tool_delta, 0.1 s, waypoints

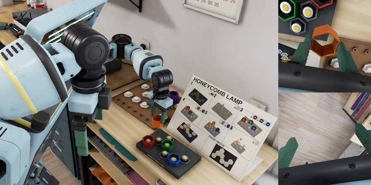R -90 427 477, 0 100 0, 15 0 99, 110. L 119 802 1003, 0 100 0, -67 -1 74, 47. Base. Camera 927, 2 55 83, 100 -4 0

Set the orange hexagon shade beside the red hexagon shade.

R500500501500500500500 L532453519500500498494 B500500500
